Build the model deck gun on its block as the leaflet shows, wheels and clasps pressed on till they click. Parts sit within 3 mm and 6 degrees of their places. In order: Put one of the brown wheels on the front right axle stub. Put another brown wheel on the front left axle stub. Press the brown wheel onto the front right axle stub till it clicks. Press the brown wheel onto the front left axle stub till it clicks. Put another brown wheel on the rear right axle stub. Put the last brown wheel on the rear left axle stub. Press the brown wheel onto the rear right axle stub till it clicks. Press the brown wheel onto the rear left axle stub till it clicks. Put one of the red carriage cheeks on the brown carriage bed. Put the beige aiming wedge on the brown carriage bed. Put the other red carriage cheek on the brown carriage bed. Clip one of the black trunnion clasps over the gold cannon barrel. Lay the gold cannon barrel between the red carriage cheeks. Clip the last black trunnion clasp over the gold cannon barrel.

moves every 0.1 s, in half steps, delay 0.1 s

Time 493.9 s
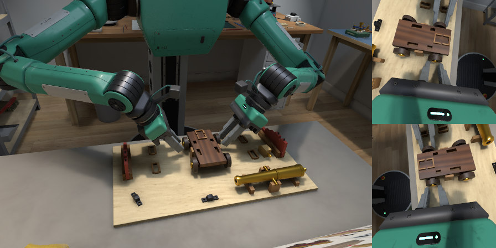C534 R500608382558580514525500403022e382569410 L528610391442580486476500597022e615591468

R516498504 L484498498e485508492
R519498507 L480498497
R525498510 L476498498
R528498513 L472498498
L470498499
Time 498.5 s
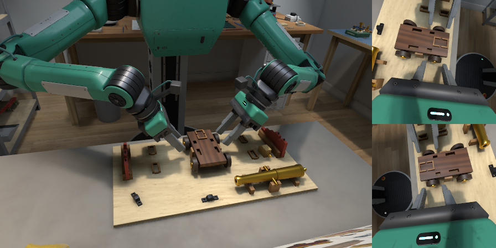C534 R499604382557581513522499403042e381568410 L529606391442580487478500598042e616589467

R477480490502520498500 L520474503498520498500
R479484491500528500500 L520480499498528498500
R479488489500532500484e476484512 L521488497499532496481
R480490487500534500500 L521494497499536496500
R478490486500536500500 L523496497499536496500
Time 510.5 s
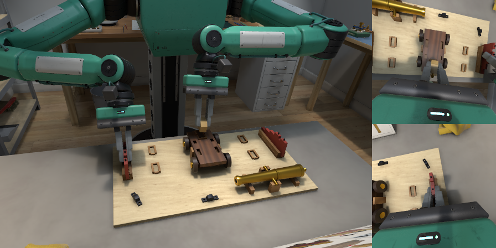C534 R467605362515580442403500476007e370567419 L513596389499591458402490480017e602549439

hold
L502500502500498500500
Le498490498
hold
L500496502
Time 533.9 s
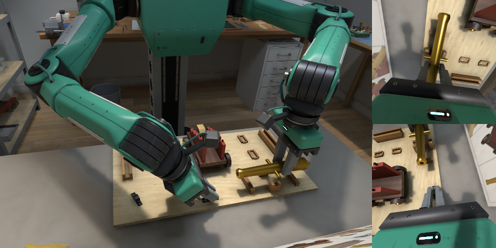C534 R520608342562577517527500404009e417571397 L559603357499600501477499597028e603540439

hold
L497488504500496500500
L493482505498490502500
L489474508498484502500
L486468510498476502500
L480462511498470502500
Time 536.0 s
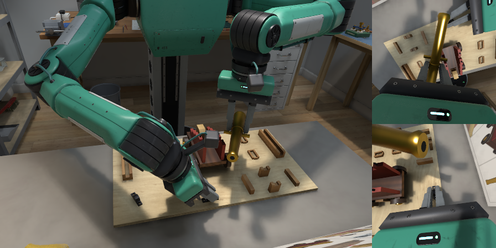C534 R520608342562577517527500404009e417571397 L530585371500600495402501521028e598530436

L460500522498464502500e479498491
L462502522498466502500
L465502519498468502500
L467504517498470500500
L475506514498478500500
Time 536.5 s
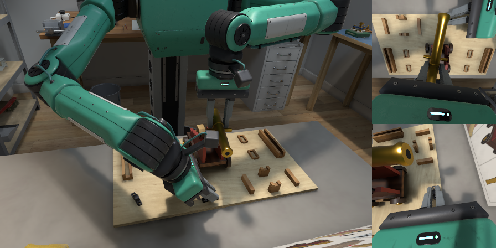C534 R520608342562577517527500404009e417572397 L519587375501600495401500488028e592530434

L484504512498486500500
L493502507500492500500
L497498504
hold
L501494504
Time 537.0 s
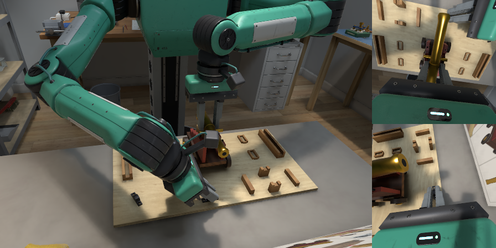C534 R520608342562577517527500404009e417572397 L516590377502600495403501478028e591531433

hold
hold
hold
hold
hold
L502492502
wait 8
L501496504498498502500
L501500504
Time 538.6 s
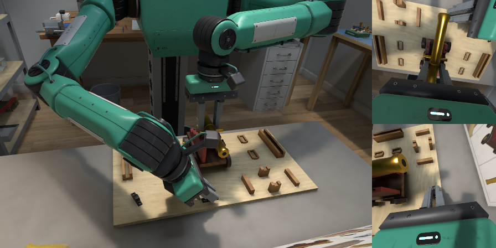C534 R520608342562577517527500404009e417572397 L516590377502600495403500478028e591531433

L502504502
L500506502498498500500
L500506502
L502502502
L502500502
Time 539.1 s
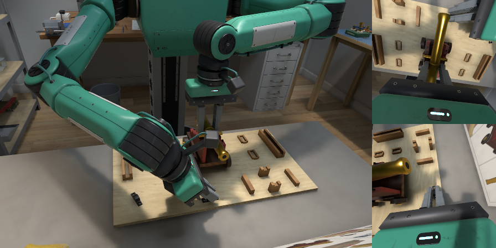C534 R520608342562577517527500404009e417572397 L516593377501600494403500476028e592532433

L501498504
hold
L502500502500500500540
hold
hold
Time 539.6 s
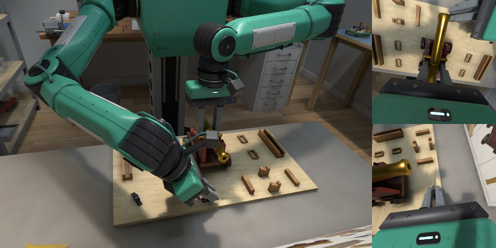C534 R519608342562577517527500404009e417572397 L516593377501600494403499476051e592533433

R502498502
L499498504
hold
L502496502
L505496497502500500500
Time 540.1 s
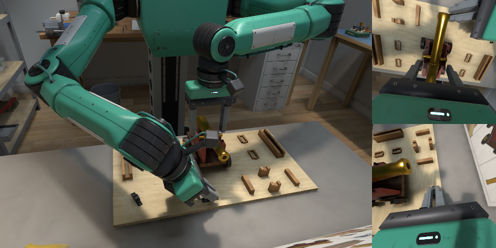C534 R520608342562577517527500404009e417572397 L516593377501600494403500476068e592533433

L505496491504500501500
L504494486506500503500
L505494483508500503500
L506494485506500503500
L506494489504500503500
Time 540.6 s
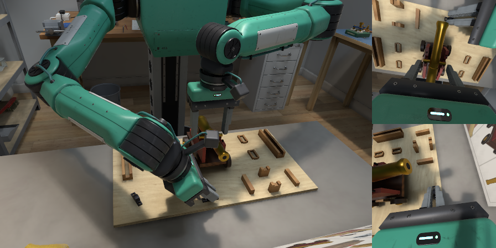C534 R520608342562577517527500404009e417572397 L517593373499600499403499476068e589533432

L503496494502500500500
hold
hold
hold
hold
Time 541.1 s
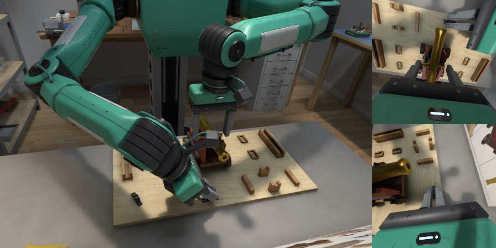C534 R520608342562577517527500404009e417572397 L517592372499600501403499476068e588533432

L502498502500500500460
L502498502502500500460
L502498502500500500460
L500498502500500500490
L502498502500500500490
L502496502500500500490
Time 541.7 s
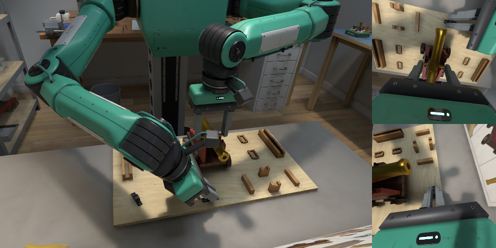C534 R520608342562577517527500404009e417572397 L518592372499600501403500476058e588533432

L502492500
L500492498
L501492496
L503492494
L503494496
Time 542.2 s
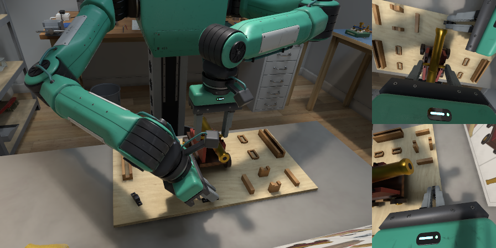C534 R520608342562577517527500404009e417572397 L518592370499600501403500476058e587533432

L502498500
L500502502
L500502502
L502502502
L502502502
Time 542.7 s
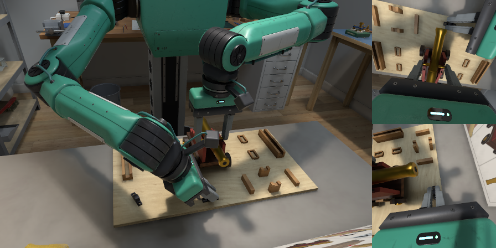C534 R520608342562577517527500404009e417572397 L518594370499600501403500476058e587534431

L502500502
hold
L502498502500500500510
hold
hold
hold
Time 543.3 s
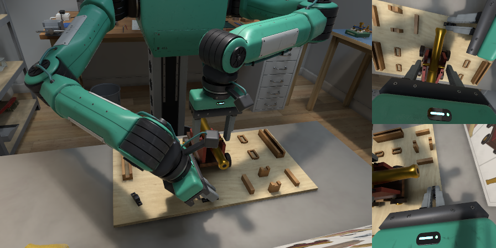C534 R520608342562577517527500404009e417572397 L518594370499600501403500476068e587534431

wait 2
R502492502 L501492504
R502486502500502500500 L501486504
R502478502498506500500 L506480501
R500470502498512500500 L516474500
R502462502500520500500 L535470499
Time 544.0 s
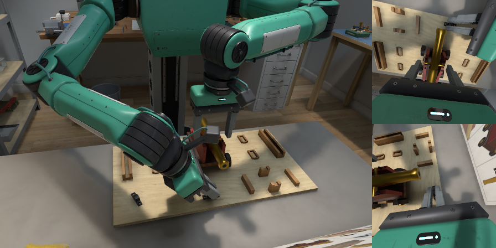C534 R520604342563577514522499402009e415570396 L519590370499600501403500476068e588532432

R502456500500526498500 L553472498
R504454501500530500500 L573480497
R502454500500534500500 L588486495
R502454502500536500500 L596494495
R500454500500536500500 L596502495
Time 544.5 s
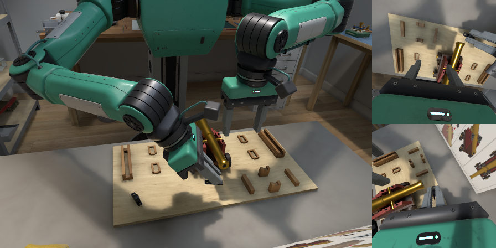C534 R520593341564576495492500400009e408566397 L540586368499600501403500476068e601530438

R502454500500536500500 L586508495
R502456502500536500500 L573508497
R503462509500536500500 L551506498
R502470514500536500500 L533504499
R505480523500536500500 L516502500
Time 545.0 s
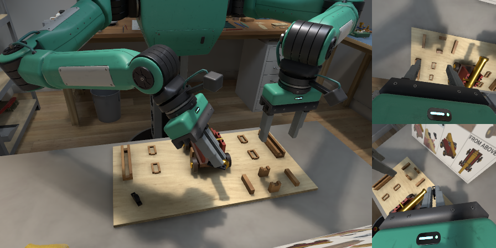C534 R520583343559577473459500409009e405561396 L557588367499600501403499476068e610532443

R506486529500536500500
R509492536500536500500
R508496540500538500500
R508498540500538500500
R508498540500536500500
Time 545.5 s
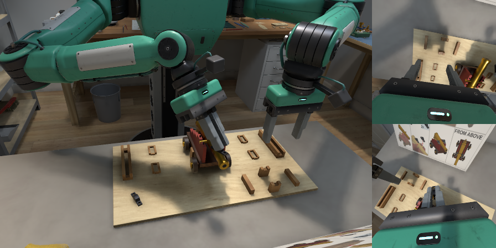C534 R522581352546576455430500429009e408561395 L558589367499600501403500476068e610532443

R508498540500536500500
R508498542500536500500
R508498542500536500500
R508498540500536500500
R506500537502534500500
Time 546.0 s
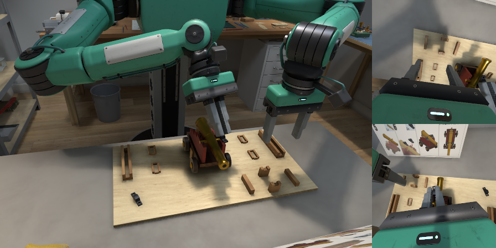C534 R524581362528576442410501457009e418563394 L558589367499600501403500476068e610532443

R505504535502530500500
R502506527500524500500e535494495
R501506518500516500500e521486495
R500504512500508500500e509484495
R501504506e503486496
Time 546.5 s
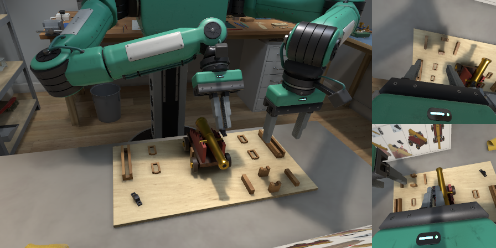C534 R525583369517576438403501476009e425562392 L558588367499600501403500476068e610532443

hold
hold
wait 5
L498500502
hold
L498498502
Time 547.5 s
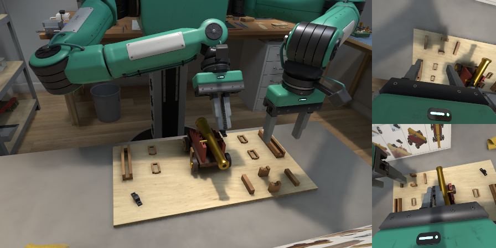C534 R525583369517577438403501476009e425561392 L557589367499600501403500476068e610532443

hold
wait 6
R500500502
R497504504
R497508504502500502500
R498510502
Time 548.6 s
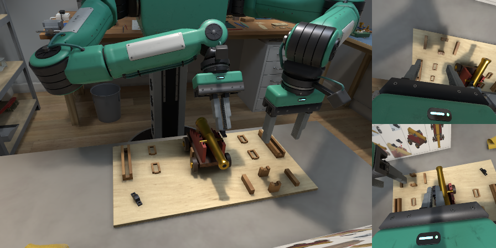C534 R525584369516577438403501476009e425561392 L557589367499600501403500476068e610532443

R500510502
R500508502
R499508504
R499508504
R500506502
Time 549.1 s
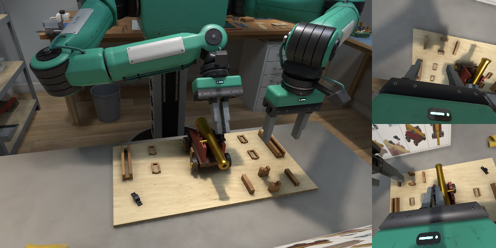C534 R525587369516577438403500476009e425562393 L557589367499600501403500476068e610532443

R500504502
hold
hold
R500504502502500500500
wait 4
R500510502
R500516502
R500522502
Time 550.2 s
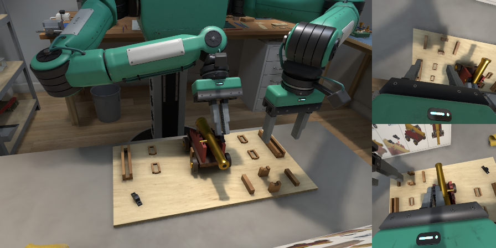C534 R525588369516577438403501476009e425563393 L557589367499600501403500476068e610532443

R498526502
R498528502
R500524502
R500524502
hold
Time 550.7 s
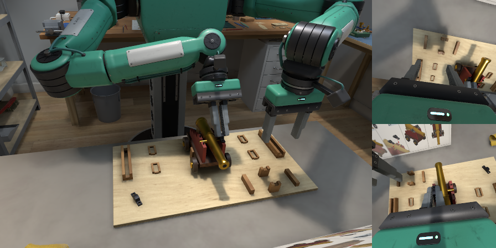C534 R525589369516576437403501476009e425564393 L557589367499600501403500476068e610532443

R500516502
R500510502
R500504502
R500498502
hold
hold
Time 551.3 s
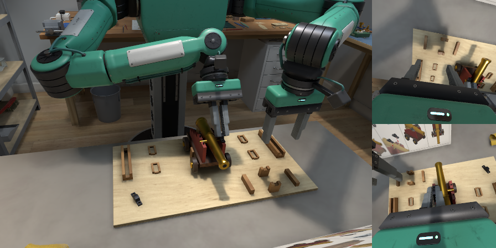C534 R525589369516577439403501476009e425563393 L557589367499600501403500476068e610532443

hold
hold
R500496502
R500494502
hold
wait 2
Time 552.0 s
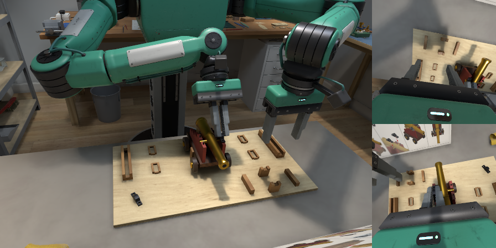C534 R525589369516578439403501476009e425563393 L557589367499600501403500476068e610532443

hold
R501498504500500500510
R501498504500500500504
hold
R498494502
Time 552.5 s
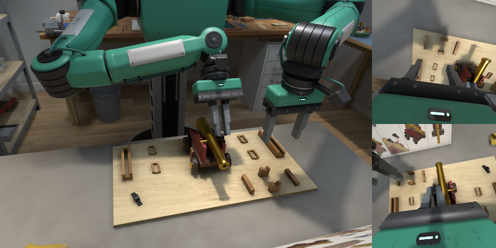C534 R525588369516578439403501476013e425563393 L557589367499600501403500476068e610532443

R496488501
R488482498500498500500
R477480492500496500500
R458480481500492500500
R442482471500490500500
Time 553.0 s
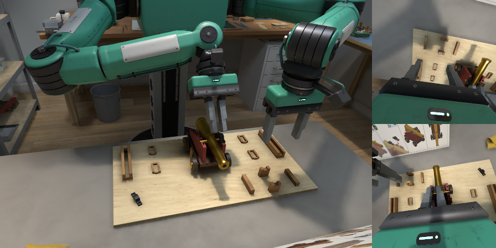C534 R520584367518578440404501472013e419561393 L557589367499600501403500476068e610532443

R426488458500488500500
R418494453500484500513
R415498450500484500500e400484531
R415504450500484500500
R418514453500484500500
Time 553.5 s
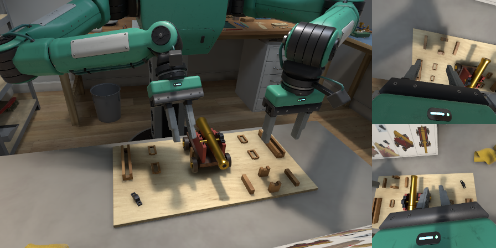C534 R498583353526578443409501459026e393557400 L557589367499600501403500476068e610532443

R426528458500484500500
R435544462500484500500
R442560467500484500500
R453564475500484500500
R463558480500488500500
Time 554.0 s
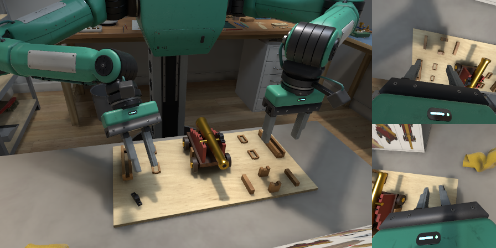C534 R480596343535578448416501445026e377559411 L557589367499600501403500476068e610532443

R474542488500492500500
R485526494500494500500
R494512497
hold
hold
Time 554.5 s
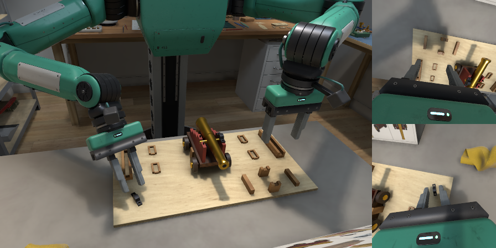C534 R476604340537578450419501442026e374561413 L557589367499600501403500476068e610532443

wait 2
R504502499
R507510495
R509518493e511504492
R509520493498500500500
R507516497
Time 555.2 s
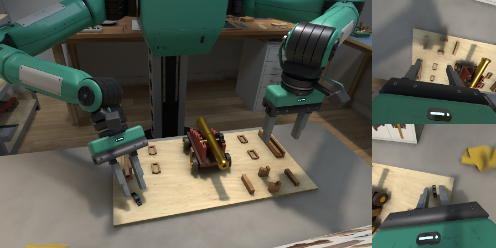C534 R478607338537578450419501442026e376562412 L557589367499600501403500476068e610532443

R502510500
hold
hold
R502498502500502500474
hold
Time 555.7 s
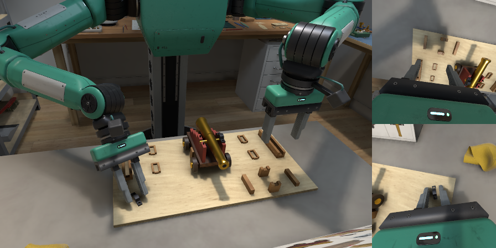C534 R478609338537578449419501442024e376562412 L557589367499600501403500476068e610532443

hold
hold
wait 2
R502492502
R503486505
R512476512500502500500
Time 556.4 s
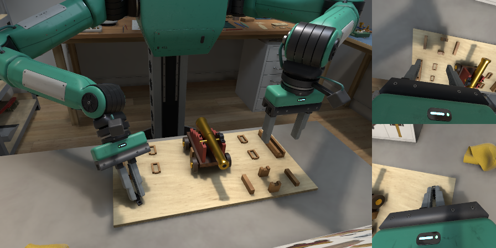C534 R478608338537578449418501442009e376562412 L557589367499600501403500476068e610532443

R523468520500508500500
R541460533500512500500
R556454541500516500500
R565452549500520500500
R570450555500522500500e567500460
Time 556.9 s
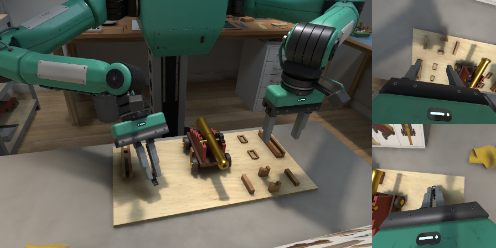C534 R490598347531578445412502453009e385563406 L557589367499600501403500476068e610532443

R574450558500522500500e580496456
R572450556500522502500
R569456553500520502500
R561460548500518500500
R546472540500514500500
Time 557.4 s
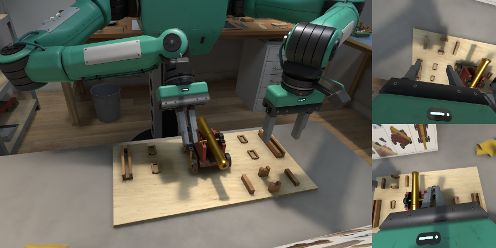C534 R509585362519578440404501471009e407562396 L557589367499600501403500476068e610532443

R532482527500510500500
R516492515
R505498507
hold
R500500502
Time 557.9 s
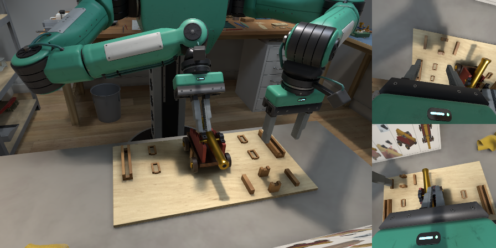C534 R513584366516578439403501476009e414562394 L557589367499600501403500476068e610532443

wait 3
R500500502
R500504502
R500508502
R499508504
R499508504
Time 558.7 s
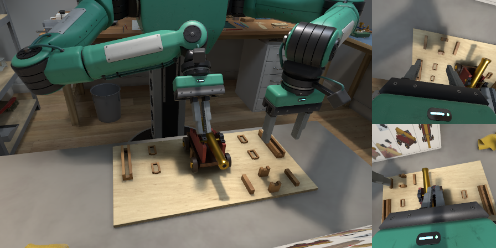C534 R513585366516578439403501476009e413563395 L557589367499600501403500476068e610532443

R499508504
R500508502
R500508502
R500506502
R500504502
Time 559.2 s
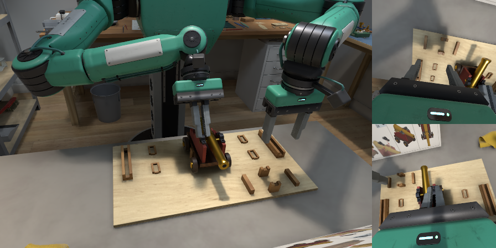C534 R513588366516578439403501476009e413564395 L557589367499600501403500476068e610532443

hold
hold
R500504502502500502500
hold
hold
R500510502
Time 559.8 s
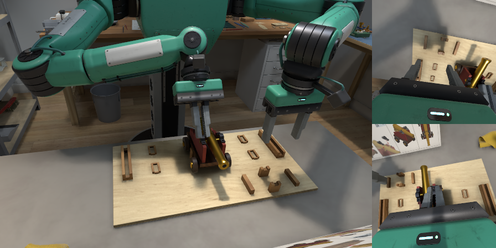C534 R513588366516578439403500476009e413564395 L557589367499600501403500476068e610532443

R500514502
R500520502
R500526502
R500528502
R500526502
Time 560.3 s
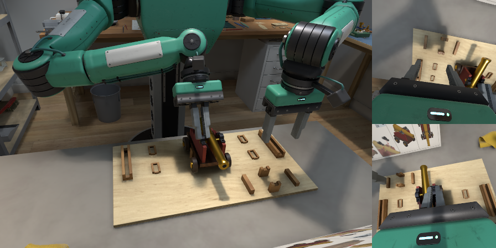C534 R513589366516577438403501476009e413565395 L557588367499600501403500476068e610532443

hold
hold
R500518502
R500512502
R500506502
R500500502
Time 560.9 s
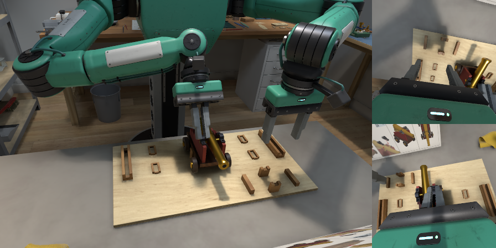C534 R513589366516577439403500475009e413565395 L557589367499600501403500476068e610532443

hold
hold
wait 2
R502496502
R502494502
hold
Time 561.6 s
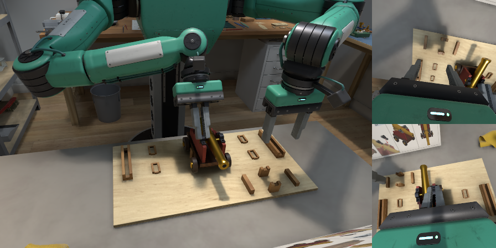C534 R513589366515578439403500476009e414564395 L557589367499600501403500476068e610532443

R500494502
hold
hold
hold
hold
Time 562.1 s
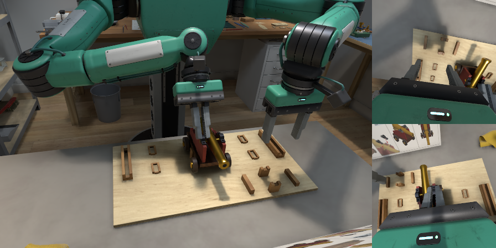C534 R513588366515578440403500475009e413564395 L557589367499600501403500476068e610532443

R498498502498500500510
R498498502498500500504
hold
R501494504
R501488504
R495482507
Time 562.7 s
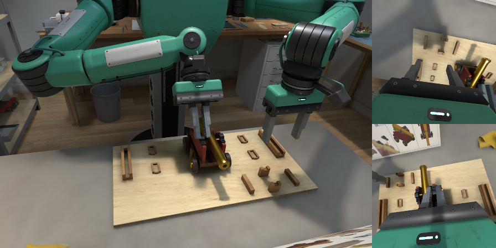C534 R513588366516578439403500475013e413564395 L557589367499600501403500476068e610532443

R486478510
R470476512e475482502
R455474513
R437474516
R426478519502500500540
